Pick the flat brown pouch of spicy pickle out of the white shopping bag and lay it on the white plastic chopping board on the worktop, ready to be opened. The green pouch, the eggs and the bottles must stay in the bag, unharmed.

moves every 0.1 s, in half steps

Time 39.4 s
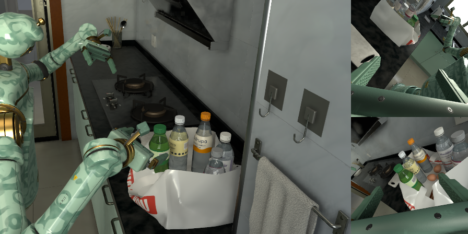C524 R488619467539528587580535452110e422656397 L434610604542545421433457440110e354629645

R500500500500500500460
R503500505497508506460
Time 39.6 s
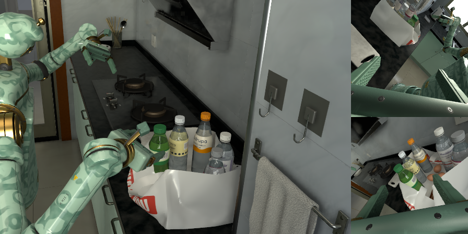C524 R489619467540529587580536452074e422656397 L434610604542545421433457440110e354629645

R511502510496518516460 L498498500
R516504514493526521477 L498498500
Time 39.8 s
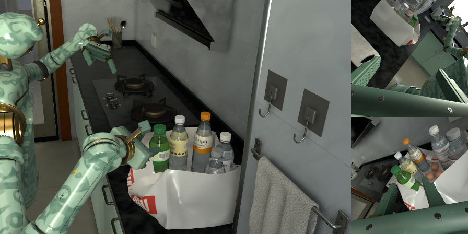C524 R490619468544533583573540445047e423654396 L434610604542545421433457440110e354629645

R516504516493530521500
R516504516493530521500
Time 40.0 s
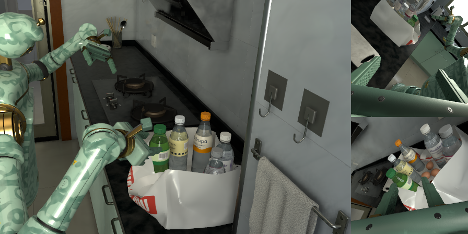C524 R492620470550539577563543436047e425650394 L434610604542545421433457440110e354629645

R516504516493530521500
R514502514493530521500
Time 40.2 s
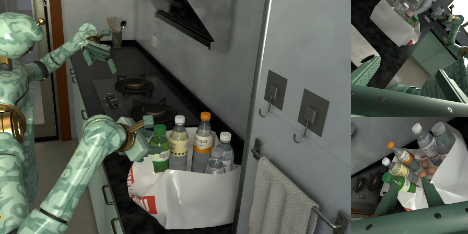C524 R494621472555546570553546429047e428645392 L434610604542545421433457440110e354629645

R514504514493530521500
R514504516493528523500
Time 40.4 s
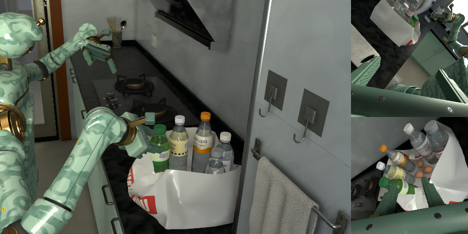C524 R495621474558552563541548422047e431638391 L434610604542545421433457440110e354629645

R514504516493528523500
R512504512493530523500
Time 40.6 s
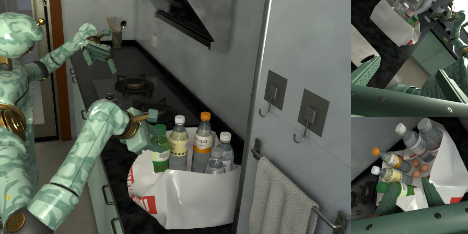C524 R497622475560559555528549417047e435629390 L434610604542545421433457440110e354629645

R512504512493530521500
R512504514493530521500
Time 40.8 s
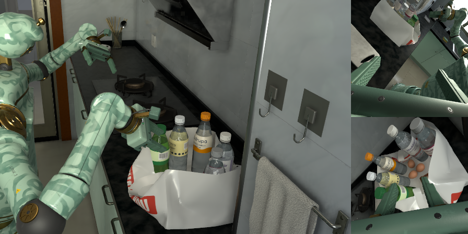C524 R498622476560565546515548414047e441626393 L434610604542545421433457440110e354629645

R512504516493530523500
R512504516493528523500
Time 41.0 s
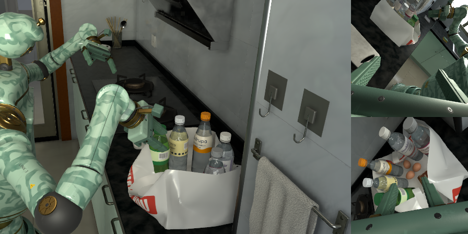C524 R500623478559571538501547412047e448625398 L434610604542545421433457440110e354629645

R510504516493528521500
R510504516493530521500
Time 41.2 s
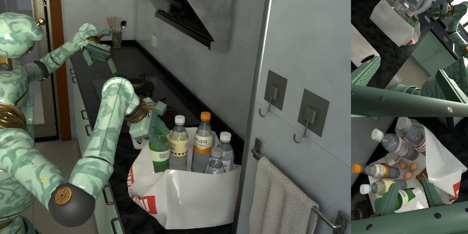C524 R501623480557576530488544411047e453623404 L434610604542545421433457440110e354629645

R510502516493530523500e542460545
R510502516493528523500e536452542
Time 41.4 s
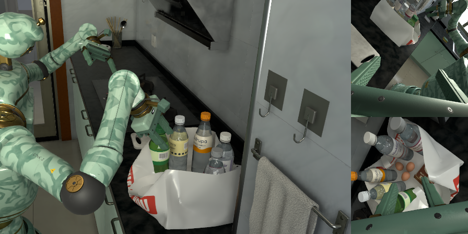C524 R502624481553582522475540412047e458619409 L434610604542545421433457440110e354629645

R508502515493528521500e529450537
R508504515491530521500e528454541
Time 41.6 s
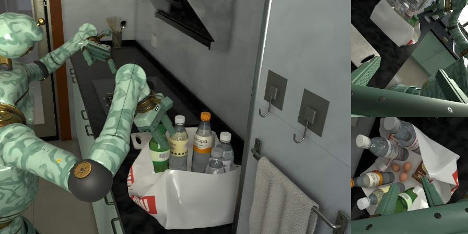C524 R503624483548586514463535414047e461614413 L434610604542545421433457440110e354629645

R508502515491530521500e524450542
R508504515493530521500e522456544
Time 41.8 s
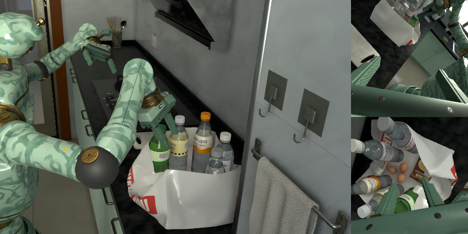C524 R504625485542590506450529418047e464608417 L434610604542545421433457440110e354629645

R506506515493528521500e518456543
R506514515493528523500e518466545
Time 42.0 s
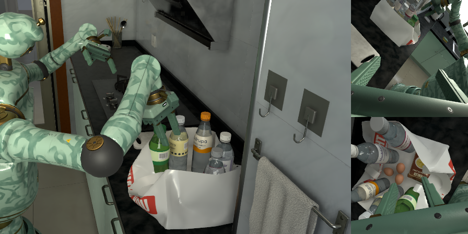C524 R505626486535594500440522423047e466604422 L434610604542545421433457440110e354629645

R508520515493530521500e516472545
R508540513493530521500e513482538
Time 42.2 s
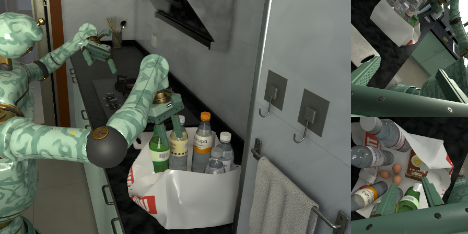C524 R506629488527596494430515430047e468601427 L434610604542545421433457440110e354629645

R506560513495528521500e511500532
R506582511495526519500e512512530
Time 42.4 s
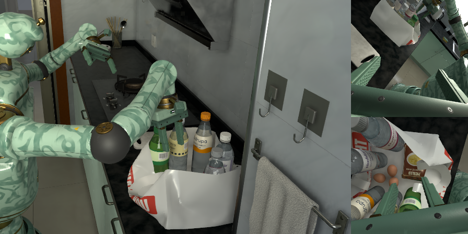C524 R506636490518598489423507437047e469600430 L434610604542545421433457440110e354629645

R507598509495522518500e511526524
R505602507496516512500e510540518
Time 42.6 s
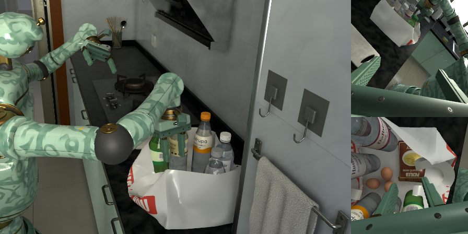C524 R507647491511598486418501443047e470603433 L434610604542545421433457440110e354629645

R501596504
R499578504
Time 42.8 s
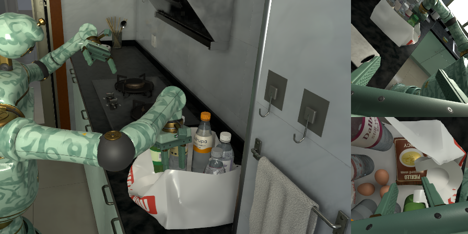C524 R508657491509598485417500445047e471608434 L434610604542545421433457440110e354630645

R498556502
R498532502
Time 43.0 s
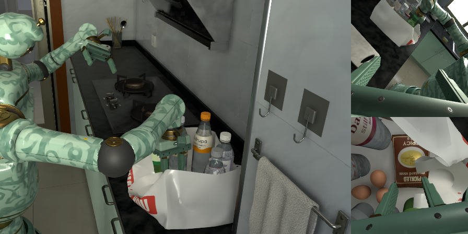C524 R508662491510598485417500445047e471612434 L434610604542545421433457440110e354629645

R498512500500500500500
hold
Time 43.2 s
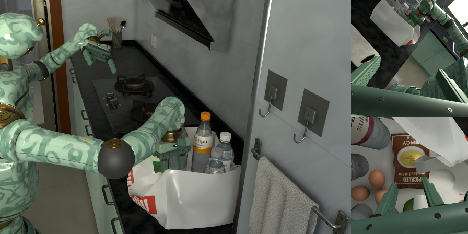C524 R508663491510598485417500445047e471613434 L434610604542545421433457440110e354629645

hold
hold
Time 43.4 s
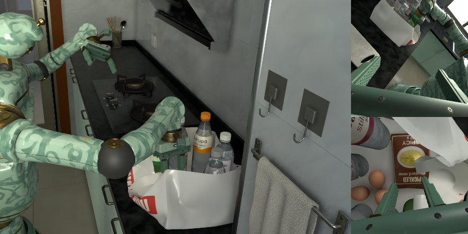C524 R507663491510598485417500445047e471613434 L434610604542545421433457440110e354629645

hold
hold
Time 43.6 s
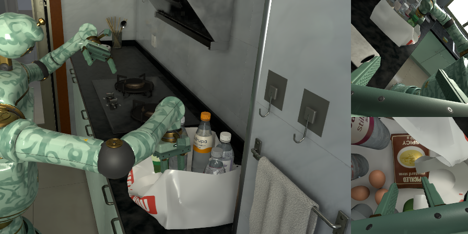C524 R508663491510598485417500445047e471613434 L434610604542545421433457440110e354629645

hold
R498518498
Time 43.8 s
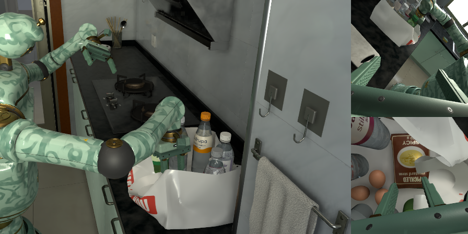C524 R508663491510598485417500445047e471613434 L434610604542545421433457440110e354629645

R496540497
R494550497
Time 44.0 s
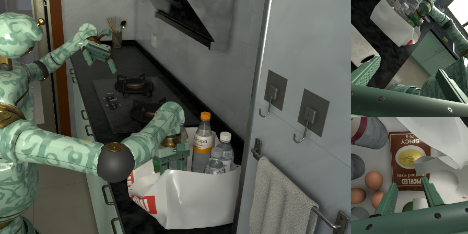C524 R507668491510598485417500445047e471615434 L434610604542545421433457440110e354629645

R496546497
R496542497
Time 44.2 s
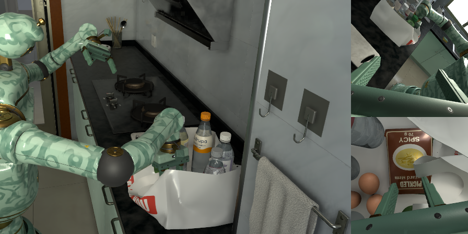C524 R507673491510598485417500445047e470618434 L434610604542545421433457440110e354629645

R498538498
R499534496
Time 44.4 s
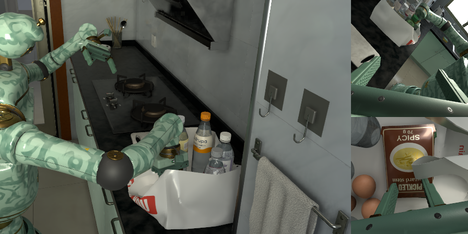C524 R507677491510598485417500445047e470621434 L434610604542545421433457440110e354629645

R501530496
R498518498
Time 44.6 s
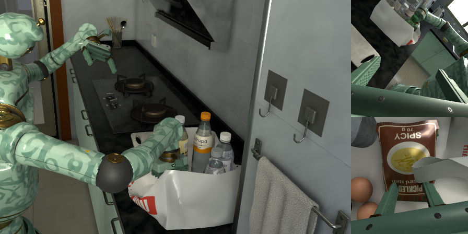C524 R507680490509598485417500445047e470622433 L434610604542545421433457440110e354629645

hold
hold
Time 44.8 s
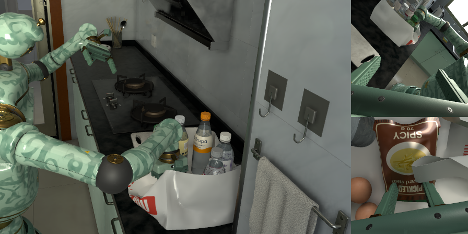C524 R507680490510598485417500445047e470623433 L434610604542545421433457440110e354629645

hold
R500500498500500500460
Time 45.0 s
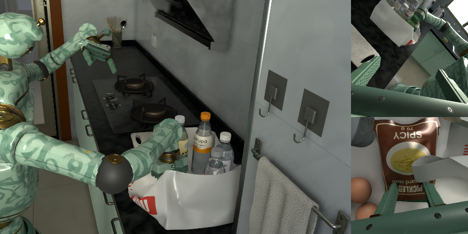C524 R507680490510598485417500445047e470623433 L434610604542545421433457440110e354629645

R500500498500500500490
R500500500500500500490
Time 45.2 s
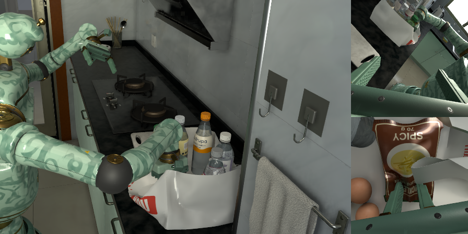C524 R507680490510598485417500445036e470623433 L434610604542545421433457440110e354629645

R500500500500500500490
R498498500500500500490
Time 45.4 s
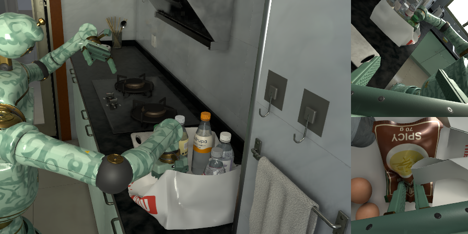C524 R507680490510598485417500445017e470623433 L434610604542545421433457440110e354629645

R498498500500500500492
R498500500500500500492
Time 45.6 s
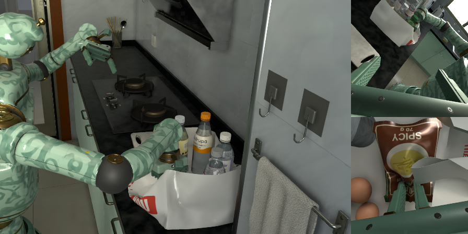C524 R507680490510598485417500445017e470623433 L434610604542545421433457440110e354629645

R500500500500500500492
hold
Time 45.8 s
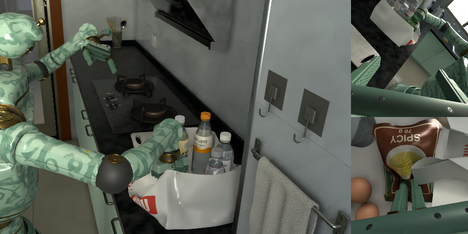C524 R507680490510598485417500445009e470623433 L434610604542545421433457440110e354629645

R500500498500500500495
R500500500500500500495
